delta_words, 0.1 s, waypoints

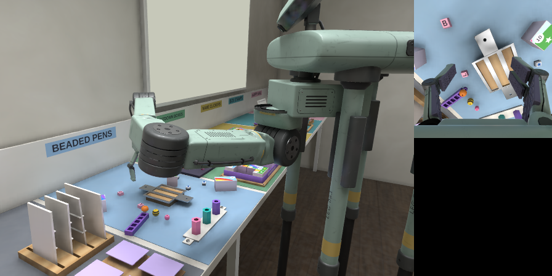R -198 373 900, 1 100 0, 83 -1 56, 94. Base. Camera 460, 0 26 97, 100 -1 0

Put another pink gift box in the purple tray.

R left 90 near 50 cw 3 B500500500
